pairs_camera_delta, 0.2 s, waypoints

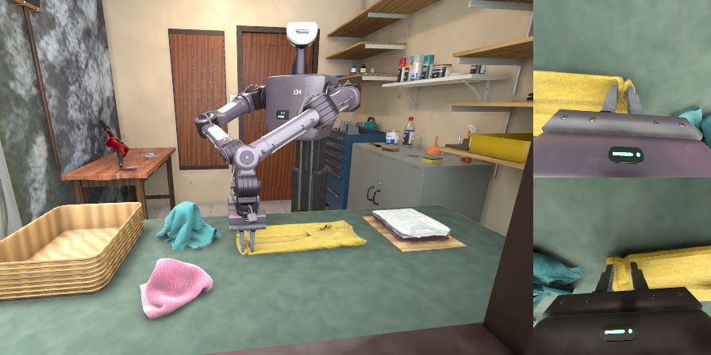R -79 185 962, 3 100 0, 99 -3 13, 30. L -60 219 849, -2 95 33, -99 3 -13, 17. Base. Camera 453, 0 -96 -27

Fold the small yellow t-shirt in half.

R: position x=+6 y=+3 z=+3 rotation rx=+0.3 ry=-0.4 rz=-0.6 grip=-19 | L: position x=+6 y=+3 z=+3 rotation rx=+0.1 ry=-0.6 rz=-0.1 grip=-9 | base forward=+0 left=+0 turn_left=-0.1
